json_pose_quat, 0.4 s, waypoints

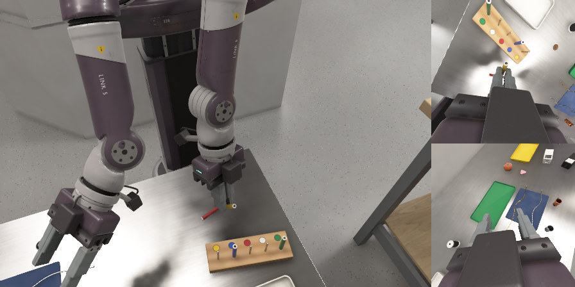R 534 -428 183, 41 -71 -58, -86 -51 1, 57. L 493 -117 104, 32 -4 -95, 32 -94 15, 8. Camera 797 -262 712, -58 25 -78, 40 91 -1
{"right": {"position": [0.534, -0.428, 0.183], "rotation": [0.232, 0.773, -0.440, 0.394], "gripper": 0.057}, "left": {"position": [0.493, -0.117, 0.104], "rotation": [0.050, 0.972, 0.170, 0.154], "gripper": 0.008}}

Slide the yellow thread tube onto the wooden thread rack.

{"left": {"position": [0.563, -0.080, 0.117], "rotation": [0.020, 0.936, 0.068, 0.345], "gripper": 0.000}}
